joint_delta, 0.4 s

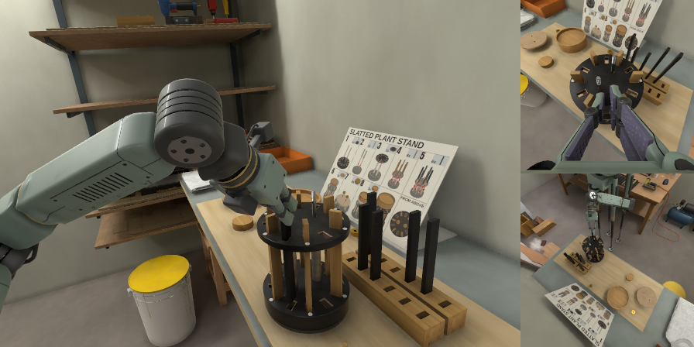R joints -107 96 56 129 104 92 -62, 585 328 1060, 53 47 -71, 66 -75 1, 8. Torso joints 611. Base. Camera 444 -100 1272, 23 92 -31, 96 -27 -9

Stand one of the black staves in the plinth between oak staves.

R492479530525530487490515 B500500500
